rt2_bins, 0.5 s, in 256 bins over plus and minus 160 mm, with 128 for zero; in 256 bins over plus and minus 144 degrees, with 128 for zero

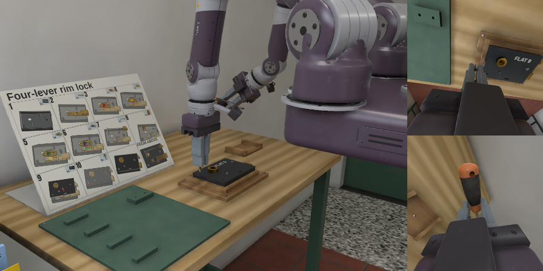R 592 -339 139, 76 2 -65, 63 -24 73, 28. L 403 59 83, 0 1 -100, 0 -100 -1, 8. Base. Camera -158 789 424, 58 -76 -29, -79 -61 1

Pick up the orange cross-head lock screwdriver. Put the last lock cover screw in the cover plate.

0 72 204 148 151 128 139 255 98 97 115 128 128 128 255 128 128 128
